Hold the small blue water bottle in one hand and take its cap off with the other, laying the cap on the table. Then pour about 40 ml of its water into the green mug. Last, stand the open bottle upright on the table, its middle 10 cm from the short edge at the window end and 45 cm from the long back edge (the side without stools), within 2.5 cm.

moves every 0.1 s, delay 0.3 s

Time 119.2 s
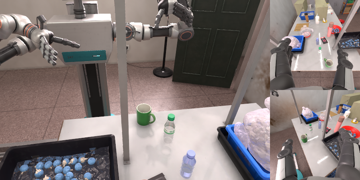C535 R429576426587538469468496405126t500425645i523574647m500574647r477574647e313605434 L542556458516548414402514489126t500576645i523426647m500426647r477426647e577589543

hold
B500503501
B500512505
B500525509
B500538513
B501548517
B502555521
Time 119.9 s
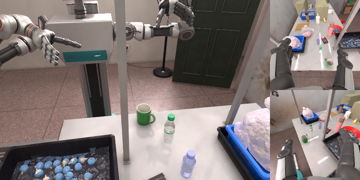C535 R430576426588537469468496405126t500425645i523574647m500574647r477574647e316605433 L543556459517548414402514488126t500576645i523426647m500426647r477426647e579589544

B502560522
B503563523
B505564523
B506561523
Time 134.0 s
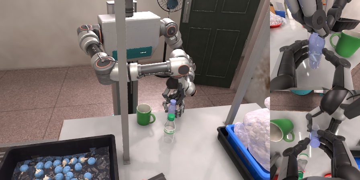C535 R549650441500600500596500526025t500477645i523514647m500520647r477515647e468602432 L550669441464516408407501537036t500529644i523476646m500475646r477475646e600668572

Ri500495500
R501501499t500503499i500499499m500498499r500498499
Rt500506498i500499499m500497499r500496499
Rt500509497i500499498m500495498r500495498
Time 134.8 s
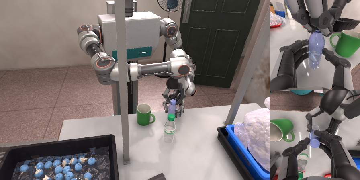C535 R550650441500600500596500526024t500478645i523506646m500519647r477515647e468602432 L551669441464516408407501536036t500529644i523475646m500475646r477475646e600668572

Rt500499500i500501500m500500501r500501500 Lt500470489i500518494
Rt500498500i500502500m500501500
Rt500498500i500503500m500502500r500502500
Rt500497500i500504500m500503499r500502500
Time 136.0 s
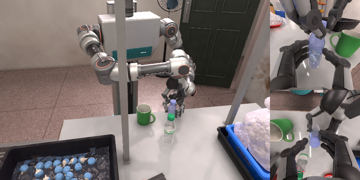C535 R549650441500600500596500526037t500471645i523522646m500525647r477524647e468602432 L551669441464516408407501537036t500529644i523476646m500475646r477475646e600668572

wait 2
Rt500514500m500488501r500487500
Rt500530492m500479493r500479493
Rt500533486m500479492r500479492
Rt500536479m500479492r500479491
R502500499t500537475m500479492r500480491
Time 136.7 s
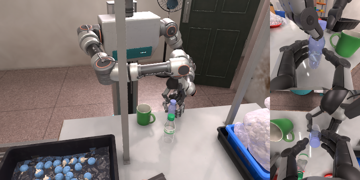C535 R549650441500600500596500526032t500474645i523525647m500524647r477524647e468602432 L551669441464516408407501537036t500529644i523476646m500475646r477475646e600668572

Rt500536474m500479491
Rt500535474r500479490
Rt500535473
Rt500534473m501476491r499477490
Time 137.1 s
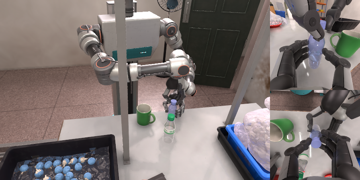C535 R549650441500600500597500526020t500483644i523525647m500521647r477517646e468602432 L551669441464516408407500536036t500529644i523475646m500475646r477475646e600668572

hold
hold
R501499500500495500500
R500499499500490500500
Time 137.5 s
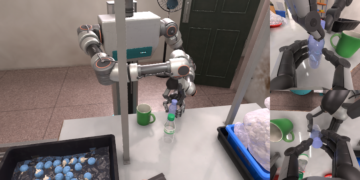C535 R549651441500600500597500526019t500487641i523525647m500523647r477519646e468602432 L551669441464516408407499536036t500529644i523475646m500475646r477475646e601668572

R500499499500486501500
R500499499500484501500
R500499498500482501500
R500499498500481501500
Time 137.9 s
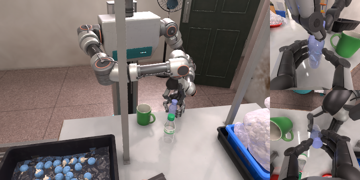C535 R549651441501600500595499532019t500487641i523525647m500523647r477519646e467602431 L551669441464516408407499536036t500528644i523475646m500475646r477475646e600668572

R500498498500481501500
R500498498500480501500
R500498498500480501500
R500498499500480501500 Lr500515496
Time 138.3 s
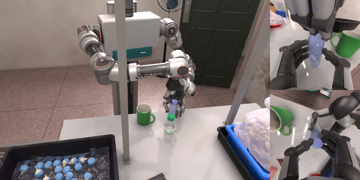C535 R549651440501600500584499554019t500488640i523525647m500525647r477519646e467602431 L551669441465516408407499536036t500529644i523475646m500475646r477475646e600668572

R501498498499478501500m500472490 L497505500
R501498498499477501500t500530477 Lm500516496r500512497
R501498498500475501500
R500498497500474501500m500470489
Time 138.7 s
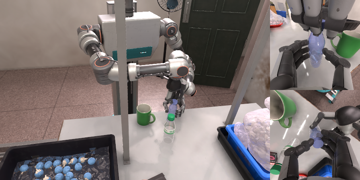C535 R549651440501600501566499575019t500489639i523525647m500526647r477519646e466601431 L551669441465516408406499535036t500530645i523475645m500477645r477478645e599669572

R500499497500475501500
R500499497499480501500
R500499499499488501500 Lt500468487i500516495m500515496
hold
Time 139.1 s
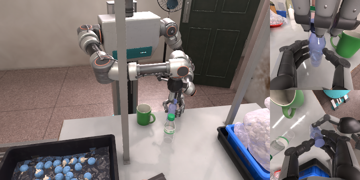C535 R549651439501600500537499593021t500492637i523525647m500530648r477518646e467600431 L551669441465516408406500535036t500530645i523476645m500477645r477478645e598669572

Rt500526481r500481491
Rt500525482
R500499499500498501500m500464488
R500499499500493501500r500482492
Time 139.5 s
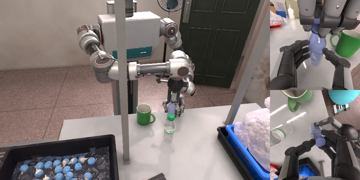C535 R549650439500600500520500598022t500493636i523525647m500533649r477515645e467599431 L551669441465516408407500536036t500530645i523477645m500477645r477478645e599669572

R501499499500488502500
R501499499500484502500r500483492
R502499499501483502500
R502498499500486502500
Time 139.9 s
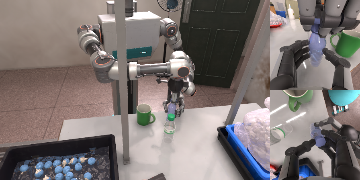C535 R549650438500600501516499599022t500494636i523525647m500533649r477514645e467599431 L551669441465516408407501536036t500530645i523477645m500477645r477478645e599669572

R501498499500490501500
R501499500500493501500
R501499500500493501500t500522484m500461487r500498499
R501499500500493501500t500522484r499499499
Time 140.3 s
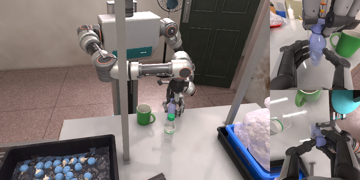C535 R550650438497600502494498600021t500496636i523525647m500534649r477505641e469598432 L551669441465516408407501536036t500530645i523477645m500477645r477478645e599669572

R501499499500493501500t500522484r499498499
R502499499500488502500t500522484r498498498
R502499500500485502500m501460486r498499499
R502499500500489501500
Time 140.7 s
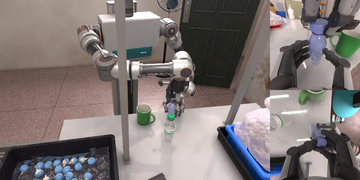C535 R550650438496600503485497599020t500498635i523525647m500536649r477498637e470598432 L551669441465516408407501536036t500530645i523477645m500477645r477478645e599669572

hold
hold
R500499501t500515489m500469492r500499500
R500499503t500505497m500489499r500499500
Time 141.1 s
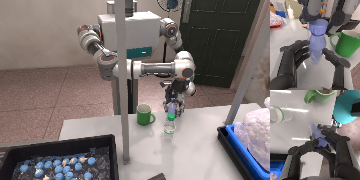C535 R551650438493600502469496595016t500502634i523525647m500535649r477494634e472597433 L551669441464516408407500536036t500530644i523477645m500476645r477477646e600668572

R499498503t500499500m500501500r500501500
R499497503i500502500m500501500r500502501
R500493502500500499500t500499499i500503500m500502500r500503501
R500489502500500498500t500500499i500504500m500503500r500504501
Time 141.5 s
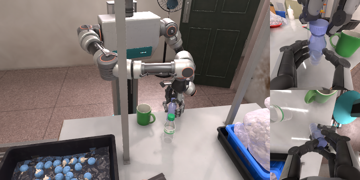C535 R551650439494600502468496595017t500501635i523525647m500536650r477494634e472597433 L551669441464516408407500536036t500530644i523477645m500476645r477477646e600668572

R500483501499500498500t500493501i500506500m500505499r500511503 L500503498
R500478500499500497500t500475507i500510500m500507498r500526509 L501500498
R500475499499500497500t500469508i500513500m500508498r500529510 L503496497502496500500
R500476499499501497500t500473507i500509500m500504498r500528508 L506494495503492499500
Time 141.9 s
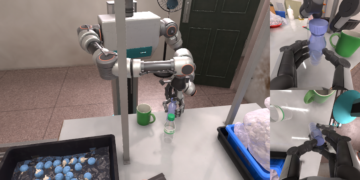C535 R550647440495600502468497595022t500497636i523528647m500537650r477496635e471596432 L550669441464516408407500536036t500530644i523477645m500476645r477477646e600668572

R501483499499505498500t500482504i500504500m500500499r500519504 L510494494504488498500t500469487r500514496
R505491498500511500500t500490502i500499500m500497499r500512502 L514496493505485498500
R511497495500522500500t500494501i500496500m500496500 L517499491506483498500
R516499491500532500500m500495499 L517501490506483498500
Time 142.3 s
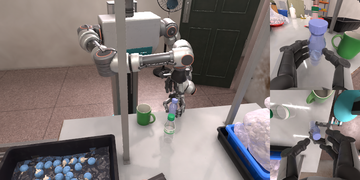C535 R551637439500600500468500595054t500473643i523539647m500545648r477524645e469590431 L552668439469519407405500531036t500529644i523477645m500476645r477477646e591673573

R523501487500540500500m500495500 L517502490506483498500
R527503485500545500500m500495500r500501500 L517503490506484498500e447506484
R522503489500548500500 L514504492504487498500e454503485
R514502494499548500500m500498500 L509504495503491499500e463501489
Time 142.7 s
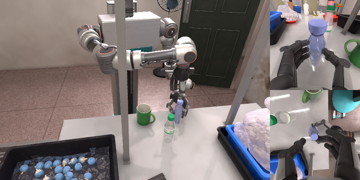C535 R555634437500600500499500600059t500464645i523537647m500541647r477535647e473589433 L559667436492527404400501509036t500529644i523477646m500476645r477476646e567681570

R507501498499548500500 L504503498e477500494
R504502501499547500500 L501502499e490500498
R504503501500543500500 Le498500500
R504504500500537499500
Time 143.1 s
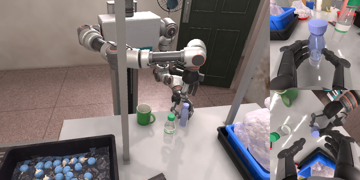C535 R564635433499600501564500577056t500463645i523536647m500536647r477536647e482588439 L566669433510533406401503490036t500529644i523476646m500476645r477476646e549682564

R502503500500526499500
R501502500500516500500
R501501500500508500500e501504500 L500502500
Li500516495r500515495
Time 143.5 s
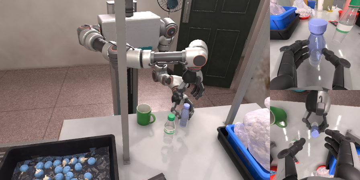C535 R566636433500600500597500522055t500463645i523536647m500536647r477536647e484588440 L566669433511533406401503489036t500529644i523476646m500476645r477477646e547682564

R500501499
hold
Lt500476492i500512497m500513497r500511497
R500500500 Lt500492498i500504499m500504499r500504499
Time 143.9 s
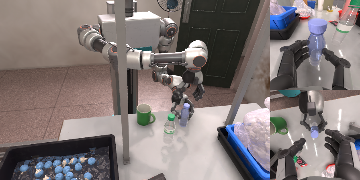C535 R566637433500600500600500507055t500463645i523536647m500536647r477536647e484590440 L566669433511533406401503489036t500529644i523476646m500476645r477477646e546682564

L500501500t500501500i500499500m500499500r500499500
Lt500501500m500499500r500499500
Lt500501500i500498500m500499500r500499500
L500501500497500500500t500501500i500498500m500498500r500498500
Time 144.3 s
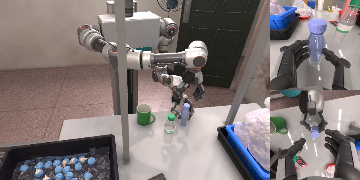C535 R566637433500600500600500507055t500463645i523536647m500536647r477536647e484590440 L566669433511533406401503489037t500529644i523476646m500475646r477476646e546682564

L499500500492500500500t500504500i500493500m500494500r500493500e499498510
L499500500487501500500t500510500i500486500m500487500r500486500e499498516
L499499501484501500500t500511500i500486500r500486500e507498518
L500499502484501501500t500506500i500492500m500493500r500492500e515499516
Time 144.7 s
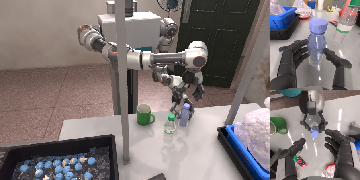C535 R566637433500600500600500507055t500463645i523536647m500536647r477536647e484590440 L566669433511532406401503489043t500533645i523473646m500472646r477473646e547682564

L501500501487501501500t500501500i500498500
L501501501492500500500m500500501e516499507
Lr500501500
L500500500
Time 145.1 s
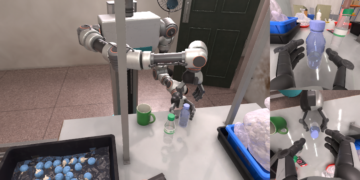C535 R566637433500600500600500507055t500463645i523536647m500536647r477536647e484590440 L565668433510512401400501490063t500542645i523460647m500461646r477460646e549682571

hold
Lt500497500i500503500m500503500r500503500
R500501500 L500500499t500495500i500505500m500505500r500505500
R500502500 Li500505500
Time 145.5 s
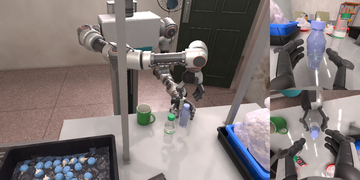C535 R566637433500600500600500507055t500463645i523536647m500536647r477536647e484590440 L566668433510505401400500490063t500541645i523460647m500461647r477461646e553681573

R500503500 L499500499t500495500i500505500m500505500r500505500
R500504500 Lt500495500i500505500m500505500r500505500
R500505500 Lt500495500i500505500m500505500r500505500
R500506499 Lt500495500i500505500m500505500r500505500
R500507499 Lt500501500i500505500m500506500r500505500
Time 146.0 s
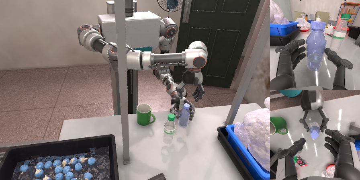C535 R566638433500600500600500507055t500463645i523536647m500536647r477536647e484590440 L566668433510505401400500490054t500537645i523465647m500465647r477465646e553682572

R500506500 Lt500493499i500503499m500504499r500503499
R500505500 Lt500478494i500510498m500510497r500510498
R500505500 Lt500464486i500516496m500516495r500515496
Lt500462484i500518495m500519494r500518495
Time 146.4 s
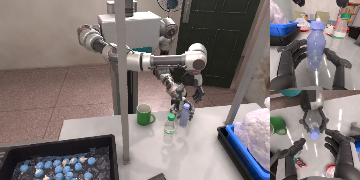C535 R566640433500600500600500507055t500463645i523536647m500536647r477536647e484591440 L566668433510505401400500490047t500534645i523469647m500470647r477470647e552682572

R500502500 Lt500464484i500521494m500522494r500521494
L500502500i500522493m500523493r500522493
L500503500t500470486i500523493m500523493
L500504500t500470487r500521494
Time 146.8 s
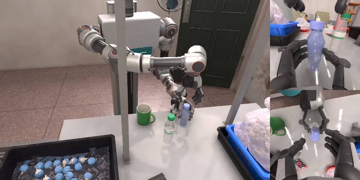C535 R566642433500600500600500507055t500463645i523536647m500536647r477536647e484592440 L565668433510505401400500490039t500528643i523471646m500471646r477471646e552682572

L500506500
hold
hold
R501503500t500503500i500497500m500497500r500497500
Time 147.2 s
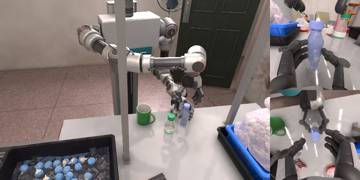C535 R566642433500600500600500507055t500463645i523536647m500536647r477536647e484593440 L566669433510504401401500490035t500526643i523473646m500473646r477473646e553681572

R502507501500501500500t500505500i500491500m500491500r500495500
R502511501i500495500m500495500
R502513501500501501500t500505500i500495500m500495500r500495500
R501513501t500505500i500495500m500495500r500495500
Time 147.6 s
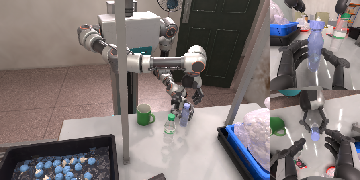C535 R566643433500600500600500507055t500463645i523536647m500536647r477535647e484593440 L566669433510504401401500490035t500526643i523473646m500473646r477474646e554681572

R501512500500501500500t500505500r500495500
R500509499t500510498i500494499m500494499r500495499
R500506499t500502500i500499500m500499500r500498500
Rt500501500
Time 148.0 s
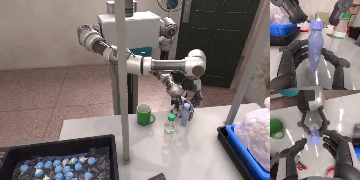C535 R566648434499600500600501506043t500468645i523529647m500529647r477530647e484595441 L566669433510504401401500490035t500526643i523473646m500474646r477474646e554681572

Ri500501500
hold
hold
Rt500519499m500487500r500489501
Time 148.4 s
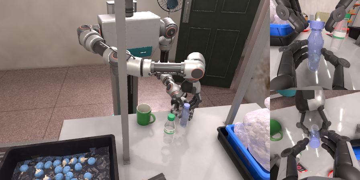C535 R566650434500600500600500505034t500473645i523526647m500525647r477526646e484597441 L566669433510504401401500490035t500526643i523473646m500474646r477474646e554682572

Rt500526496m500479493r500479493
Rt500524495m500479492r500479492
Rt500529490m500479491r500479491 L499506500
Rt500532486m500479491r500480491
Rr500480490
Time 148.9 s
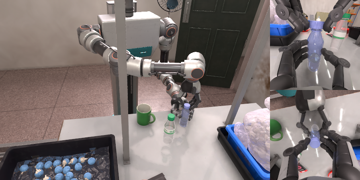C535 R566650434500600500600500505021t500480646i523526647m500519647r477518647e484597441 L566669433510504401401500490035t500526643i523473646m500473646r477474646e554682572

Rr500479490
Rt500530486
hold
hold
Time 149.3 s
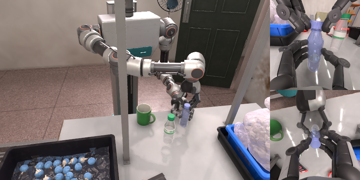C535 R566650434499600500600501505019t500482647i523526647m500519646r477516645e484597441 L566669432510504401401500490035t500526643i523473646m500474646r477474646e554682572

Rt500523489m500483495r500482493
Rt500526487m500481493r500481492
hold
hold
Rm500481493
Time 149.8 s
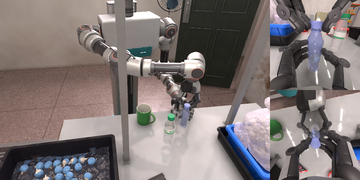C535 R566650434499600500600501505019t500482647i523526647m500519646r477516645e484597441 L566669432510504401401500490035t500526643i523473646m500474646r477474646e554682572

hold
hold
hold
hold
